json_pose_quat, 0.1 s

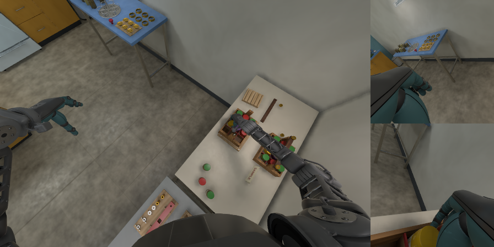R 475 -424 883, 1 -1 -100, 100 -9 1, 28, tips 15 15 125, 15 72 126, 7 45 63, -11 43 56. L 461 363 1350, 0 0 -100, -100 0 0, 96, tips 15 12 123, 21 -106 124, 4 -106 125, -13 -107 122. Base. Camera 213 -10 1781, 33 -6 -94, -18 -98 0
{"right": {"position": [0.475, -0.424, 0.883], "rotation": [0.006, 0.739, 0.674, -0.001], "gripper": 0.028, "thumb": [0.015, 0.015, 0.125], "index": [0.015, 0.072, 0.126], "middle": [0.007, 0.045, 0.063], "ring": [-0.011, 0.043, 0.056]}, "left": {"position": [0.461, 0.363, 1.350], "rotation": [0.000, 0.707, -0.707, 0.000], "gripper": 0.096, "thumb": [0.015, 0.012, 0.123], "index": [0.021, -0.106, 0.124], "middle": [0.004, -0.106, 0.125], "ring": [-0.013, -0.107, 0.122]}, "base": [0.000, 0.000, 0.000]}

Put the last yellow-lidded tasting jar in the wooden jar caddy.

{"right": {"position": [0.475, -0.424, 0.882], "rotation": [0.006, 0.739, 0.673, -0.002], "gripper": 0.038, "thumb": [0.015, 0.007, 0.125], "index": [0.015, 0.084, 0.126], "middle": [0.007, 0.044, 0.066], "ring": [-0.011, 0.042, 0.058]}, "left": {"position": [0.460, 0.363, 1.350]}}
